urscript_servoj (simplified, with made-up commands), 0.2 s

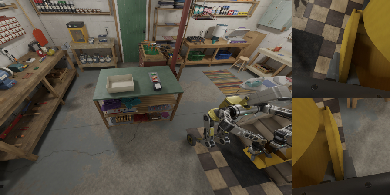R joints 127 47 -122 122 -99 65 -105, 462 -184 939, 47 0 -88, 1 -100 0, 9. L joints 115 24 -107 112 -99 75 -89, 458 51 940, 47 1 -88, 2 -100 0, 9. Torso joints 319. Base. Camera 507 -1170 1925, -68 16 -72, 20 98 3
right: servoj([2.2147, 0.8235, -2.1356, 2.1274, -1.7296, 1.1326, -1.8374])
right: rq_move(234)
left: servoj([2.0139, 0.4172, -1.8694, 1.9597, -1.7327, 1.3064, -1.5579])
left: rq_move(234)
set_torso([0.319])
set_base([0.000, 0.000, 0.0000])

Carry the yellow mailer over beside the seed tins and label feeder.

right: servoj([2.2136, 0.8181, -2.1342, 2.1263, -1.7293, 1.1328, -1.8332])
right: rq_move(239)
left: servoj([2.0145, 0.4165, -1.8687, 1.9595, -1.7319, 1.3067, -1.5543])
left: rq_move(239)
set_base([0.004, 0.000, -0.0351])
